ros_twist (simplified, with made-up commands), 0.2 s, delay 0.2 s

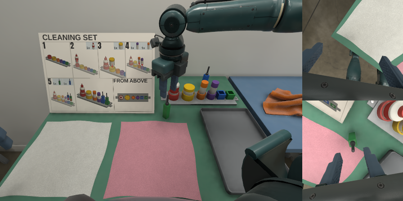R 428 -250 136, -1 -2 -100, 34 -94 1, 42. L 387 229 164, 0 0 -100, 0 -100 0, 110. Base. Head -25 42. Camera 105 -36 435, 67 -31 -67, -42 -91 0

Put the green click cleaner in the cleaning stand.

right_twist: {linear: {x: 0.005, y: 0.002, z: -0.043}, angular: {x: -0.01, y: 0.00, z: -0.24}}
right_gripper: {position: 0.042}
left_twist: {linear: {x: 0.000, y: 0.000, z: 0.000}, angular: {x: 0.00, y: 0.00, z: 0.00}}
left_gripper: {position: 0.110}
cmd_vel: {linear: {x: 0.000, y: 0.000}, angular: {z: 0.00}}
head: {pan: 0.00, tilt: 0.00}
